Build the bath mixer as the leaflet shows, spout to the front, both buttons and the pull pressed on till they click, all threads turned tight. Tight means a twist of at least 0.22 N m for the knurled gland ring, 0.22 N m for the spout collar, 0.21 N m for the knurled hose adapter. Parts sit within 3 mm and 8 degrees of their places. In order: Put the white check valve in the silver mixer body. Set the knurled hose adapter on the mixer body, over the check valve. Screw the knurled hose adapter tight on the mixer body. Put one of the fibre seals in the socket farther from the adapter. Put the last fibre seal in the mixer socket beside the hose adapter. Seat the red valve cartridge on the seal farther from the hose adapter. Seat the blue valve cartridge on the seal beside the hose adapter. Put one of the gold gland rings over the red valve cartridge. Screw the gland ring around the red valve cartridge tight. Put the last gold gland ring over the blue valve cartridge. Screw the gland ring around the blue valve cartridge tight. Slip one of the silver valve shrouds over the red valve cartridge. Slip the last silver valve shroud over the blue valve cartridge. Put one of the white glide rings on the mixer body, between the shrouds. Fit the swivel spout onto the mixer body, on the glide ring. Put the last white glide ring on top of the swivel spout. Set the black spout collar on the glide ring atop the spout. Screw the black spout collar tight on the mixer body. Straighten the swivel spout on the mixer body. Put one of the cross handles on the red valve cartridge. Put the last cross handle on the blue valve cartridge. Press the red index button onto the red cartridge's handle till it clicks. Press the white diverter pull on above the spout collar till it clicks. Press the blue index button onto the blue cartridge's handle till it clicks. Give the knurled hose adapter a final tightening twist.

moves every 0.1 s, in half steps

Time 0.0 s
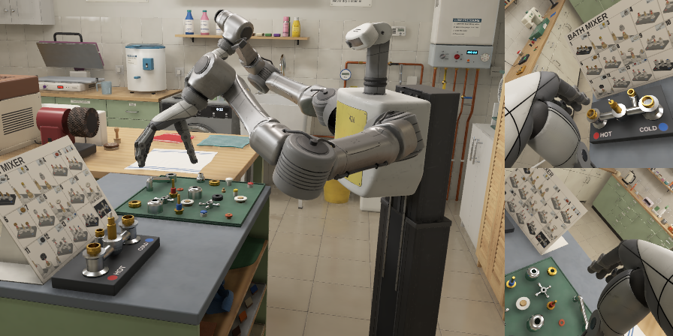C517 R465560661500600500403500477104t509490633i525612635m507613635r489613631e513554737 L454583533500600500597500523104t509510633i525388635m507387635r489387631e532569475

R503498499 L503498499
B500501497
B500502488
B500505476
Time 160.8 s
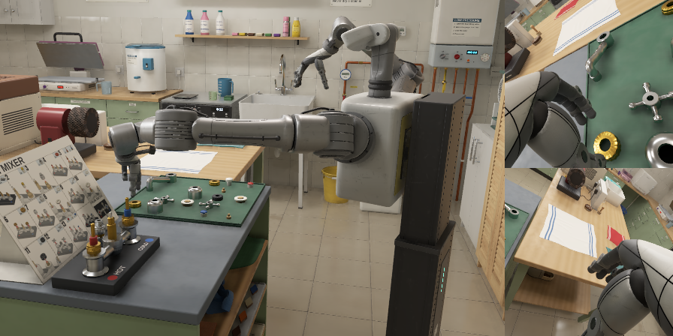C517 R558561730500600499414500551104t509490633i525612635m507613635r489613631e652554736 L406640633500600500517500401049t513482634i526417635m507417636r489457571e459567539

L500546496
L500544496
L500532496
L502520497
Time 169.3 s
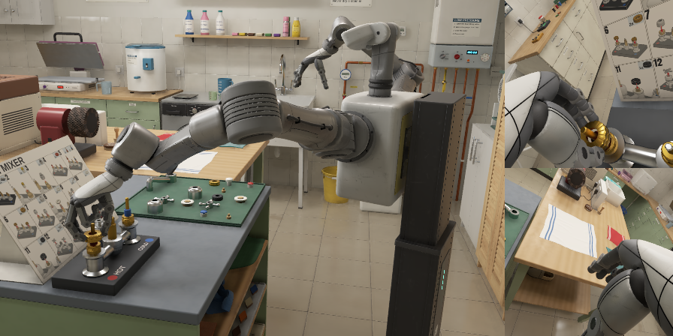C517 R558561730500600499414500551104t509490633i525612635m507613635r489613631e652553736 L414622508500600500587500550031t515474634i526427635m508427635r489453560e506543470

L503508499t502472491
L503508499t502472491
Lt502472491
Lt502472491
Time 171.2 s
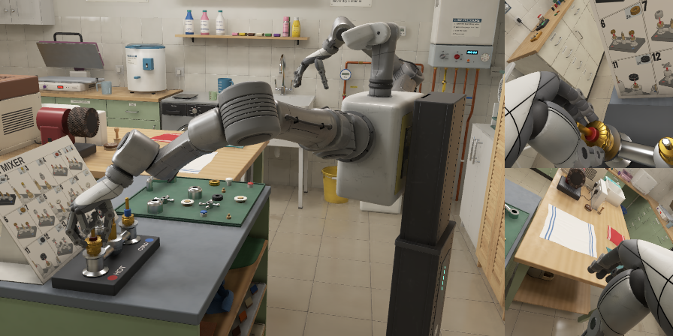C517 R558561730500600499414501551104t509490633i525612635m507613635r489613631e652553736 L414625508500600500587501550030t515474634i526427635m508428634r489453560e505544471

L501502498500564500500t503465488
L501502498500590500500t503465488
L502502497502592501500t503465488
L502502497503586499500t503466488
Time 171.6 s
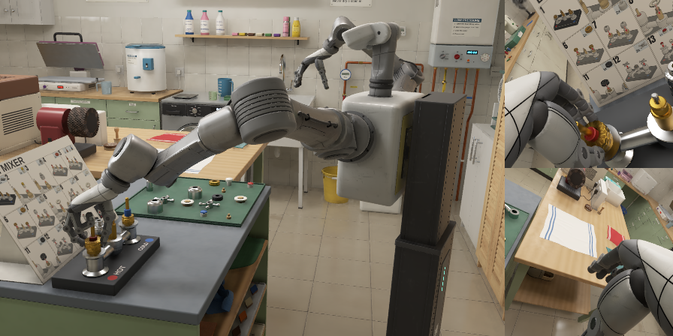C517 R558561730500600499414500551104t509490633i525612635m507613635r489613631e652554736 L413625508500600500600500497030t515473634i525427635m506428634r489453560e511542467

L502502497500576500500t503466488i498517495
L502502497500568500500t502466488
L502502497500564500500t502466488
L502502497500564500500t502466488
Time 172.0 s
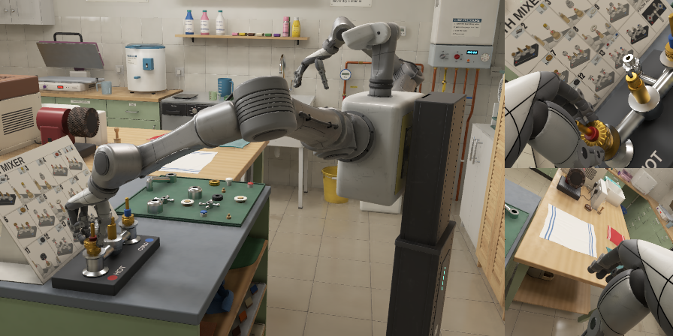C517 R558561730500600499414500551104t509490633i525612635m507613635r489613631e652553736 L413626508500600500588500452030t515473634i526426635m506428634r489453560e511542468

L502502497500566500500t502466488
L501502498501568498500t502466488
L501502498501578498500t502467488
L503502499501594498500t502467488e421516550
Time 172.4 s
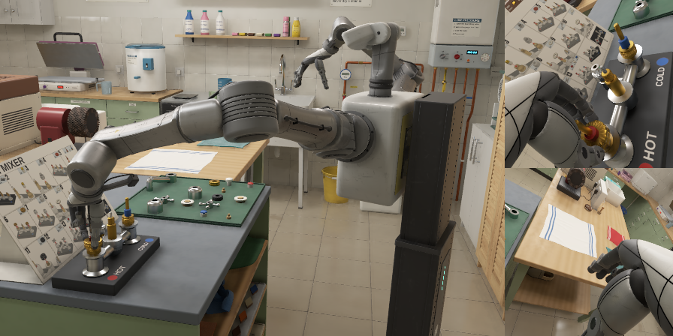C517 R558561730500600499414500551104t509490633i525612635m507613635r489613631e652554736 L413626509500600500548500412030t515473634i526426635m506427634r489453560e503544472

L503502499500604500500t502467488
L503502499498606499500t501467488
L503502499498606499500t501467488
L503502499498606499500t501468489i498517495m500517493e413540585
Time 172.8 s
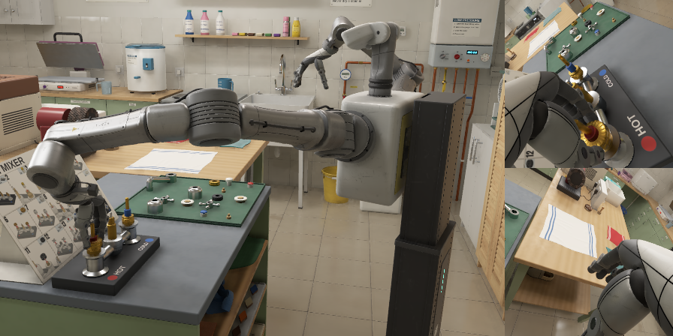C517 R558561730500600499414500551104t509490633i525612635m507613635r489613631e652554736 L413626509499600501474500404030t515473634i526426635m506427635r489453560e485550485

L504502500499584497500t500484496i499508498m500508497
L504500500499548497500t500500499i500499500m500500501
L504500498498522499500t500501500m500499500
Li500499500m500499500
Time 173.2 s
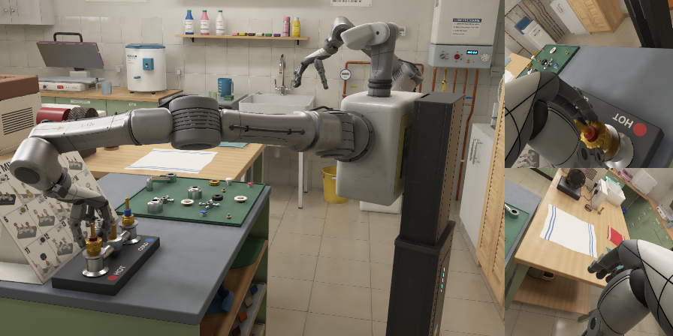C517 R557561730500600499414500551104t509490633i525612635m507613635r489613631e652554736 L413626509500600501437501423034t514475634i526425635m506426635r489453560e477554495

Lm500499499
L503500499t500501500i500499500m500499500
Lt499505500i500495500m500495500r500501501
Lt499507500i500492500m501492501r500502505
